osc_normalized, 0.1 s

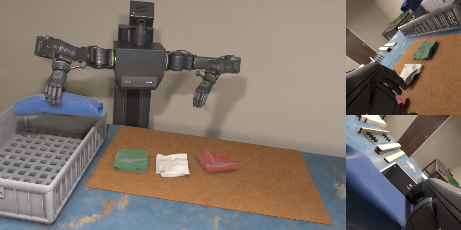R 623 -380 264, 10 -3 -99, 97 -24 11, 58, tips 16 -1 105, 17 69 106, 3 68 106, -10 68 102, -23 64 91. L 444 231 178, 13 -11 -99, -75 63 -17, 40, tips 13 -13 104, 18 -66 105, 3 -65 105, -11 -66 102, -23 -68 92. Base. Camera 1890 -299 807, -88 25 -41, 23 97 10

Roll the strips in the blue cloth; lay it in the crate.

[0.001, 0.004, 0.001, 0.000, 0.000, 0.000, -0.06, 0.000, 0.000, 0.000, 0.000, 0.000, 0.000, 0.000, 0.000, 0.000, 0.000, 0.000, 0.000, 0.000, 0.000, 0.000, 0.000, 0.003, -0.001, 0.000, 0.000, 0.000, 0.01, 0.000, 0.000, 0.000, 0.000, 0.000, 0.000, 0.000, 0.000, 0.000, 0.000, 0.000, 0.000, 0.000, 0.000, 0.000, 0.000, 0.000, 0.000]
